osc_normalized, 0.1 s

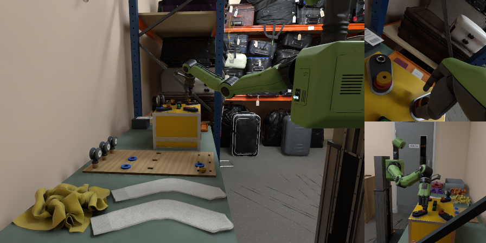R 469 -724 241, 3 0 -100, -3 -100 -1, 23, tips 13 18 125, 15 68 125, 7 44 74, -10 40 66. Base. Camera 491 698 391, 1 -98 -20, -100 0 0

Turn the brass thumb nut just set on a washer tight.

[0.001, 0.060, 0.001, 0.000, 0.020, -0.020, 0.73, 0.004, 0.007, -0.003, 0.000, 0.000, 0.000, 0.000, 0.000, 0.000, 0.000, 0.000, 0.000, 0.000, 0.000, 0.000]
